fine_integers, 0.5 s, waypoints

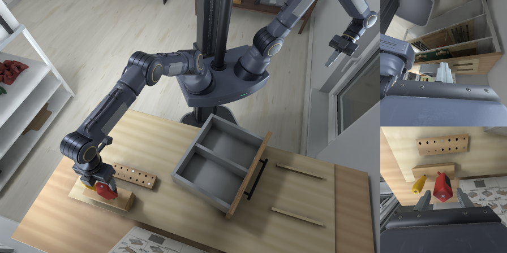R 478 -653 243, 11 -8 -99, 60 80 0, 65. L 238 453 205, 29 -62 -72, 91 42 0, 0. Base. Camera 785 -435 988, -48 15 -86, 33 94 -2
47833,-65338,24258,9569,28534,-650,6488,23788,45342,20482,13128,20676,-5259,0,0,0,0

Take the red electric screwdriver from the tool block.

48402,-65777,16607,9573,28534,-660,6488,23805,45328,20487,13121,20670,-5271,0,3,1,7
